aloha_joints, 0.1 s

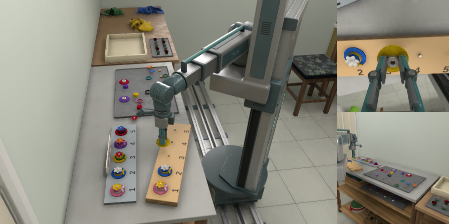R joints -76 87 82 83 0 -87 59, 197 606 110, 0 0 -100, 30 -95 0, 22. Torso joints 656. Base. Camera -261 1426 944, 38 -71 -59, -89 -46 0
[-1.332, 1.525, 0.082, 0.083, 0.003, -1.526, 1.026, 0.22, 0.656, 0.000, 0.000, 0.000]

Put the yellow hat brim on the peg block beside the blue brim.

[-1.347, 1.513, 0.082, 0.083, 0.003, -1.514, 1.041, 0.00, 0.656, 0.000, 0.000, 0.000]
